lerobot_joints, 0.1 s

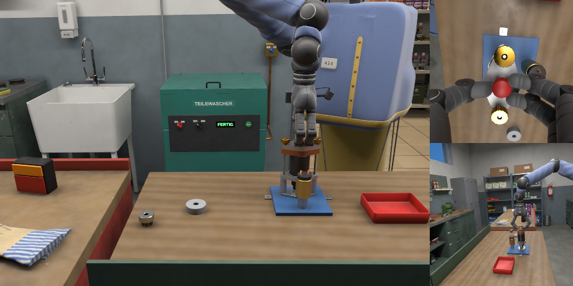R joints 120 16 -113 111 -66 21 152, 666 45 182, 0 0 -100, 84 54 0, 19, tips 0 -24 158, 15 19 160, -15 18 160. Torso joints 673. Base. Camera 1693 438 578, -78 -53 -34, -56 83 -2
{"j1.pos": 120.0, "j2.pos": 15.5, "j3.pos": -113.0, "j4.pos": 111.0, "j5.pos": -66.2, "j6.pos": 21.5, "j7.pos": 151.7, "grip.pos": 13, "thumb_x.pos": 0.0, "thumb_y.pos": -23.6, "thumb_z.pos": 158.5, "index_x.pos": 15.2, "index_y.pos": 18.5, "index_z.pos": 160.0, "middle_x.pos": -15.2, "middle_y.pos": 17.8, "middle_z.pos": 159.9, "t1.pos": 673.0, "forward.pos": 0.0, "left.pos": 0.0, "turn_left.pos": 0.0}

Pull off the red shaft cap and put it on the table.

{"j1.pos": 120.0, "j2.pos": 15.5, "j3.pos": -113.1, "j4.pos": 111.0, "j5.pos": -66.2, "j6.pos": 21.4, "j7.pos": 151.6, "grip.pos": 13, "thumb_x.pos": 0.0, "thumb_y.pos": -24.8, "thumb_z.pos": 158.4, "index_x.pos": 15.2, "index_y.pos": 19.9, "index_z.pos": 160.0, "middle_x.pos": -15.2, "middle_y.pos": 16.2, "middle_z.pos": 160.0, "t1.pos": 672.8, "forward.pos": 0.1, "left.pos": -0.1, "turn_left.pos": 0.0}
